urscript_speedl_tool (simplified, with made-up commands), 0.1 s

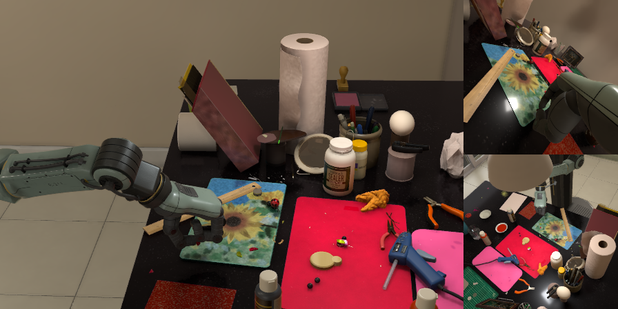R -75 745 957, 6 100 3, 94 -7 34, 0, tips 22 43 129, 25 66 131, 8 52 83, -14 49 73. Camera 783, -1 50 87, 100 2 0

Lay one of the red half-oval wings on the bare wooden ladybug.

speedl(in_tool([-0.024, 0.069, -0.008, 0.00, -0.02, 0.28]), a=5)
rq_move(255)
set_thumb([0.000, 0.000, 0.000])
set_index([0.000, 0.000, 0.000])
set_middle([0.000, 0.000, 0.000])
set_ring([0.000, 0.000, 0.000])
